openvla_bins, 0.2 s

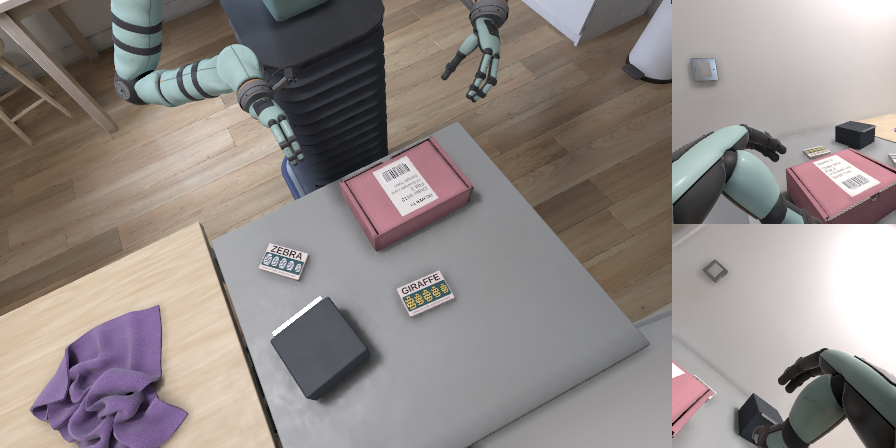R -70 -121 687, 47 83 30, 14 27 -95, 50, tips 13 8 104, 18 70 105, 4 70 105. L 223 -254 707, -49 74 46, -34 -65 68, 74, tips 12 4 104, 18 -83 105, 4 -83 105. Base. Camera 705, -14 -45 -88

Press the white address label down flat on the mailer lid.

done
